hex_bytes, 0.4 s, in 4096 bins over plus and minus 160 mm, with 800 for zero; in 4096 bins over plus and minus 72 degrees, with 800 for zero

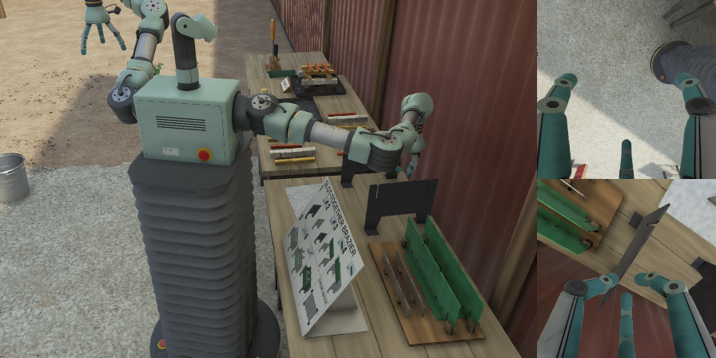R 458 839 1320, 0 100 1, -16 -1 99, 27, tips 0 -21 147, 19 11 147, -19 11 147. L -638 522 1727, 0 100 0, 98 0 -19, 142, tips 0 82 147, 71 -41 147, -71 -41 147. Base. Camera 1075, -1 55 83, 100 2 0

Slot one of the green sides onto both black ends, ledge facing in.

84F54A89A8088036A5CEC800800800800800800800800800800800800800800800000800800800800800800800800800800800800
